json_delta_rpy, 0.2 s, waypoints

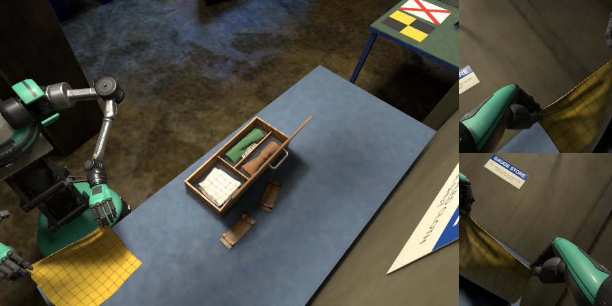R 588 -154 1032, 70 20 -69, 67 13 73, 0, tips 10 44 124, 18 48 125, 3 53 128, -12 44 121, -28 49 109. L 630 107 1033, 67 -29 -68, -62 28 -73, 0, tips 16 -43 125, 23 -53 126, 4 -48 126, -13 -47 122, -27 -49 109. Base. Camera 1222 122 2069, -38 42 -82, 72 70 2

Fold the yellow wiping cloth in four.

{"right": {"position": {"x": 7.1, "y": -6.1, "z": 29.7}, "rotation": {"roll": 0.4, "pitch": 3.6, "yaw": -3.1}, "thumb": {"thumb_x": 7.5, "thumb_y": 20.4, "thumb_z": -8.8}, "index": {"index_x": 1.2, "index_y": -13.1, "index_z": -5.1}, "middle": {"middle_x": 2.0, "middle_y": -11.2, "middle_z": -5.1}, "little": {"little_x": 0.1, "little_y": 0.7, "little_z": 0.0}}, "left": {"position": {"x": 25.5, "y": -9.3, "z": 30.8}, "rotation": {"roll": 0.8, "pitch": 2.0, "yaw": -1.5}, "thumb": {"thumb_x": 1.0, "thumb_y": -22.8, "thumb_z": -9.6}, "index": {"index_x": -2.4, "index_y": 12.2, "index_z": -5.1}, "middle": {"middle_x": 0.7, "middle_y": 6.6, "middle_z": -3.7}, "little": {"little_x": -0.1, "little_y": 0.1, "little_z": 0.0}}}
